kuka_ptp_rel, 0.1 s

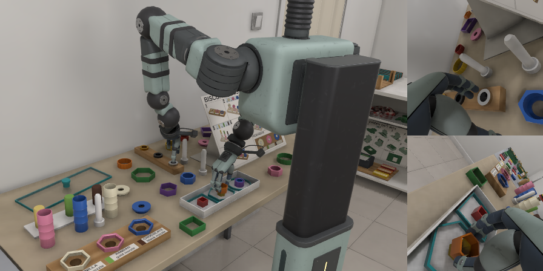R joints 82 9 42 113 5 15 -112, 244 51 36, 1 3 -100, -25 97 3, 30, tips 13 17 105, 20 60 106, 5 60 105, -9 36 47. L joints 111 8 3 118 -23 33 -51, 426 132 90, -1 0 -100, -82 57 1, 66, tips 13 0 105, 20 -79 105, 5 -79 105, -8 -34 55. Torso joints 804. Base. Camera -671 754 681, 77 -52 -38, -54 -84 5

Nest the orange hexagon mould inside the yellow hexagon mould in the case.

R: PTP_REL {A1 -0.47, A2 -0.23, A3 -0.18, A4 -0.61, A5 -0.24, A6 -0.10, A7 -0.23}
R: GRIP(15.8)
L: GRIP(65.9)
